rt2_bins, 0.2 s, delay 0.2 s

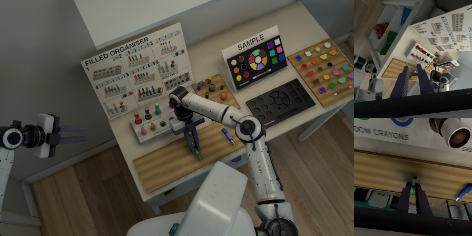R 428 -100 31, -55 -16 -82, 28 -96 0, 15. L 478 291 261, 21 -62 -76, 80 -34 50, 23. Base. Camera 63 31 1284, 38 -6 -92, -17 -98 -1

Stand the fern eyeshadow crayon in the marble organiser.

0 134 133 141 127 102 125 255 128 128 128 128 128 128 210 128 128 128
